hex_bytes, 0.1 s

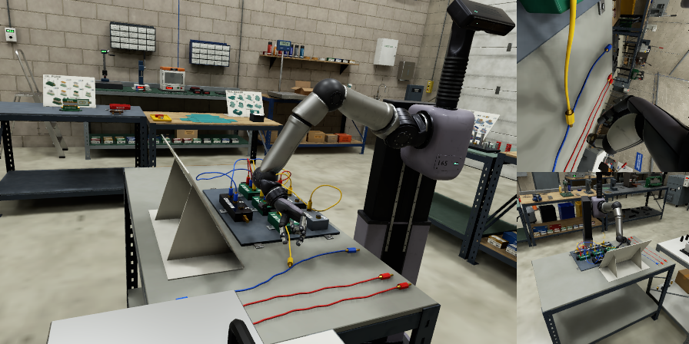R 126 438 852, -8 67 -74, 99 0 -10, 11, tips 12 23 105, 12 56 105, 5 36 62, -8 34 55. Base. Camera 503, 2 29 96, 100 -8 0

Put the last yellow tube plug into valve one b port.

87D7FB86A800800800DC3800800800800800800800800800800800800800800800
